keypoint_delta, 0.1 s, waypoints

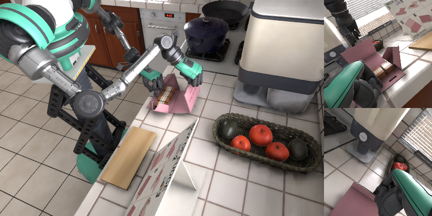R 81 600 694, 3 100 5, 94 -1 -33, 0, tips 21 44 81, 17 47 124, 6 43 75, -10 40 66, -22 39 59. L -87 708 758, 18 90 -40, -75 39 53, 0, tips 21 -44 80, 17 -48 124, 6 -44 75, -10 -40 66, -23 -39 60. Base. Camera 723, -6 72 69, 100 8 0

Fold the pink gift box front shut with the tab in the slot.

R480488506483499506483502506t500501501i500500500m500500500r500500500l500500500 L500503499500501503500501503t500500500i500500500m500501500r500500500l500500500 B500500500
